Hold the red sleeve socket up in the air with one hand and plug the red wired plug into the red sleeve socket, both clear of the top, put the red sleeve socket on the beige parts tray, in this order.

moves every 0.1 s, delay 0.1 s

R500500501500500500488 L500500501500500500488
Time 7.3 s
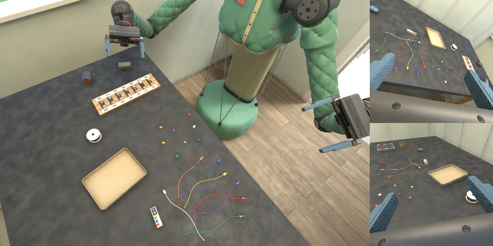C559 R449630396517522404405477478110e451699544 L590617315408531477466463586110e684706379

R502494500502500500500 L500501500
R505484497506501499476 L499503499499501499482
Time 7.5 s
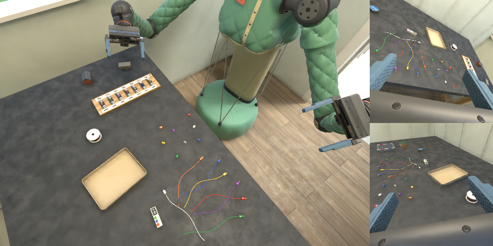C559 R449629396517523404405477478110e451699544 L590617315408531477466463586098e684706379

R509473494511501498500 L498505497499502497500
R512463492515502498485 L497507495499502497488
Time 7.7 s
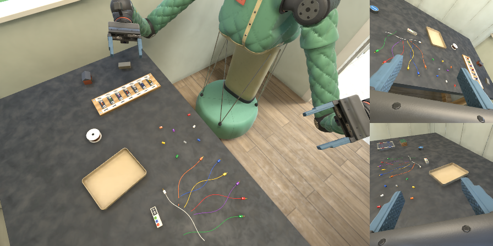C559 R451625395516528406405480477086e448696541 L590618314408532478466464587086e684706379

R516460491517502497500 L496508493498502496500
R519459491518503497488 L496509492498503496488
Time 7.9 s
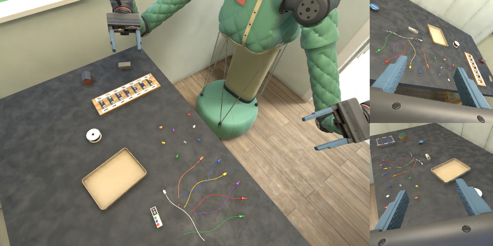C559 R454616392516539409404485477074e440687532 L589620313408534479467465588074e685705378

R522459491518504497500 L496510491498503495500
R525462491517506496488e483449442 L495511490498503495488
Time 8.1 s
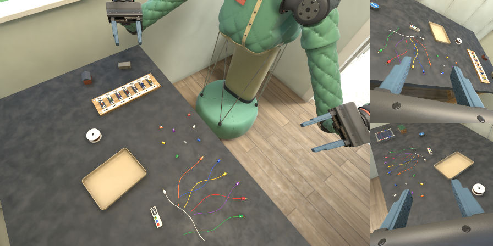C559 R458607390515551415403491478062e433676521 L588622311409537481468468589062e686704377

R529468492516507496500e491454444 L494512489497504494500
R534472493515509497500 L494514487497505493500
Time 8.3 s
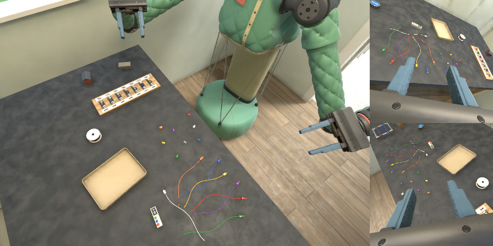C559 R463599387513560421402497482050e428665509 L586624308410540482469471590050e687702375

R538479494513511498500e492447460 L494515485497505493500
R540490496511513499500e486438478 L493516484497505493500
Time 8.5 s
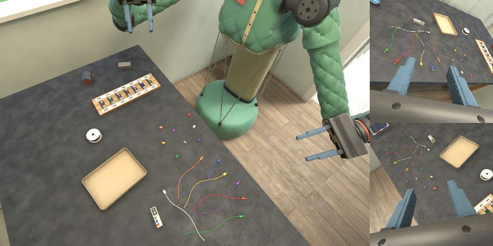C559 R472594385509569428401501489050e426654497 L585628305412545485471475592050e688700373

R541501498509514500500e485434488 L492516485497505492500
R541510499507516500500e491444487 L492516485497504492500
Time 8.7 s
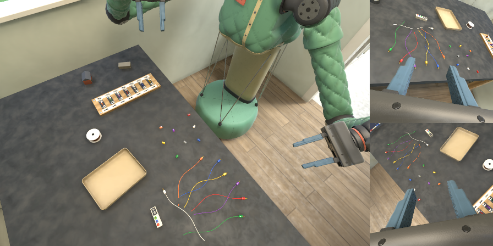C559 R480592383501574433400502500050e423641492 L583631301414549487474479594050e689697371

R540519500506517501500e496450485 L493516484497504492500
R539527500504517502500e498446487 L493516485497505493500
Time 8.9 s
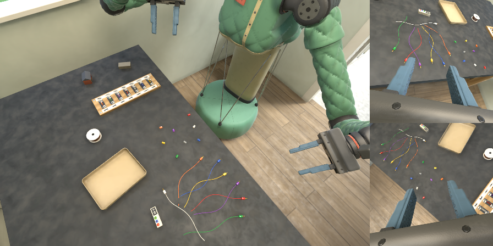C559 R490595383493578437401502513050e421628490 L581635297417554489475482595050e690694368

R535532500503517502500e501449486 L493514487497505493500
R532535501502517502500e507458479 L493513488497504493500
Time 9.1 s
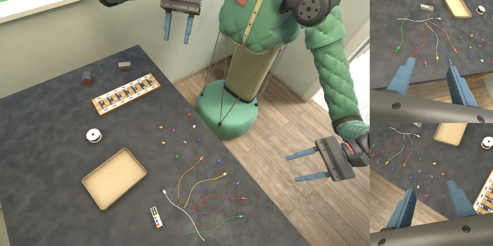C559 R498602382483579441404499526050e420616487 L580639294419558491479485597050e691691365

R529537501501517503500e510459476 L494513489497504494500
R528539500501518503500e514451474 L493512490497504494500e499490489
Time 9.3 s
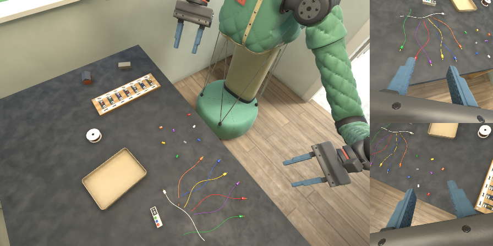C559 R505610381474579445408497539050e421607483 L578642291422562492481489598050e691688362

R524538500500517502500e519447473 L494510491497503494500
R521542499500517501500e521455472 L494513493498503494500
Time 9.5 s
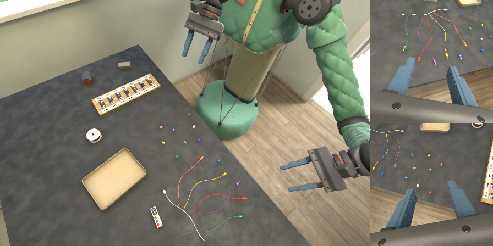C559 R510618381464579450414494551050e424595476 L576644288425565493484492598050e691685360

R519539498499518500500e526465467 L494509493498503495500
R517540498499518500500e528471466 L494509494498504495500
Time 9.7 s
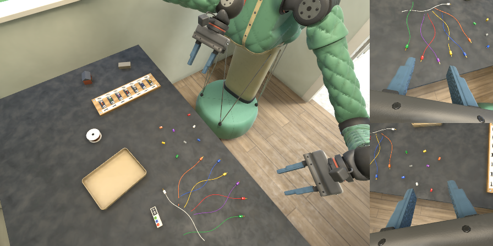C559 R515627380457578454422494562050e428585470 L575647286428569494486494599050e691683358

R514540497498518500500e530472467 L494509495498503495500
R511536496497517499500e527483470 L495507495498503496500
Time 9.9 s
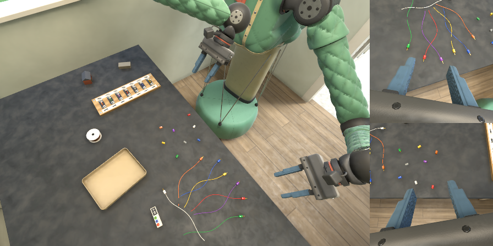C559 R518636379451577460431494573050e434579462 L573649285430571495488496599050e691681356

R509532497497515498500e525491474 L495507497498503496500
R506526497498513498500e519498479 L496506498498502496500
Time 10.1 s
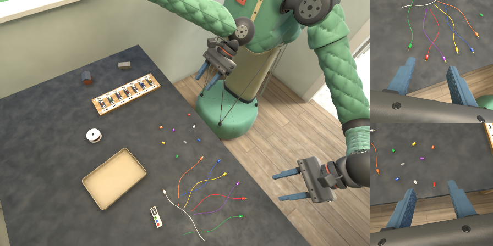C559 R520644377447577465441496581050e440574455 L572651284432573495491498600050e691679354

R504520498498511499500e515502483 L497504499
R503515498498508499500e511501488 L498503500499501499500
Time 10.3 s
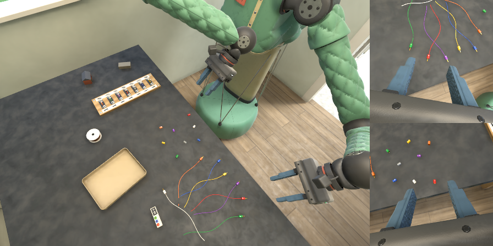C559 R521650376444577469450498586050e444573451 L571652283434575495492499600050e690678353

R502509500499504499500e508498493 L498502501499501499500
Re504498497
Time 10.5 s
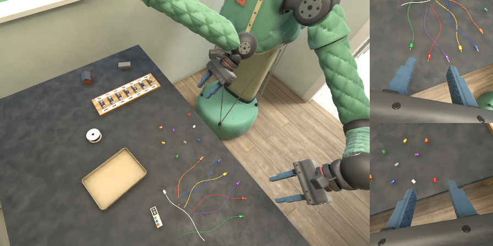C559 R522653376443577471454500589050e447573448 L571653283435575495493500600050e690678352

hold
hold
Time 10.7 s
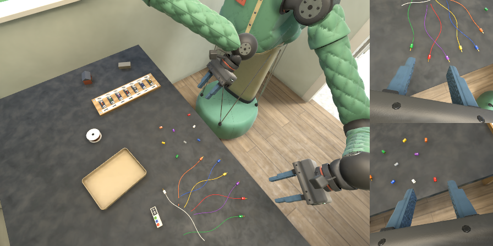C559 R522653376443577471454500589050e448572448 L571653283435576495493500600050e690677352

L500500501
R500501501
hold
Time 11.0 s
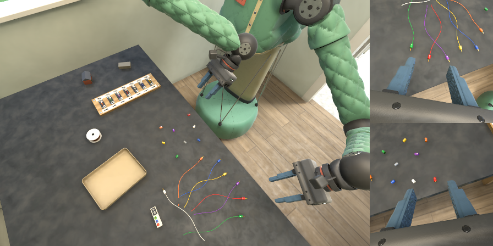C559 R522653376443577471454500589050e447572448 L571653283435576495493500600050e690677352

R500501502 L500499502
hold
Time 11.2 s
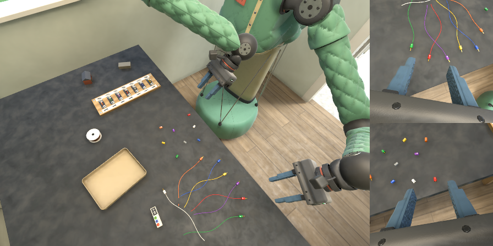C559 R522653376443577471454500589050e447572448 L571653283435576495493500600050e690677352

L500500502
hold
hold
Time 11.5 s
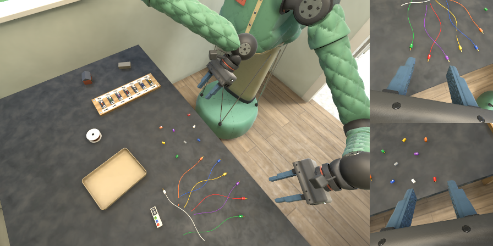C559 R522653376443577471454500589050e447572448 L571653283435576495493500600050e690677352

R496508499500500500490 L496507501500500500490
R492517497500500500481 L490516501500501500481
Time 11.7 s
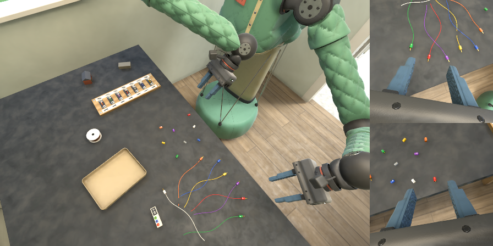C559 R522653376443577471454500589050e447572448 L571653283435576495493500600050e690677352

R486527495 L484526500
R483533492499500500472 L480532500500502500473
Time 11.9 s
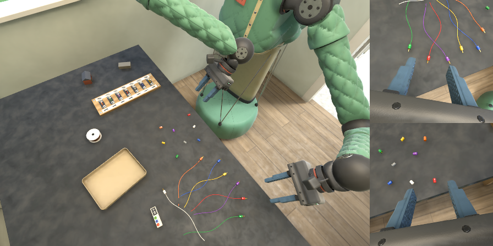C559 R519658375443577471454500589040e447575448 L568657283435576496494500600038e689679353

R482535492 L479535500e485515503
R484531493 L481532500500501500500e485515503
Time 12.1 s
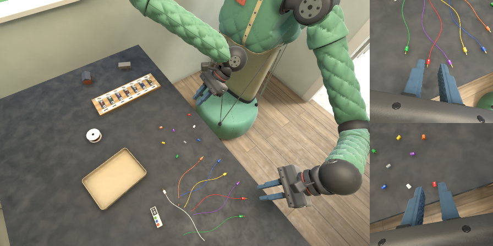C559 R515666373443577471455500589022e445579448 L563665283435576497495500600022e687681353

R487527495500500500500 L484526501499501500500e487512503
R490522496 L487521501499501500500
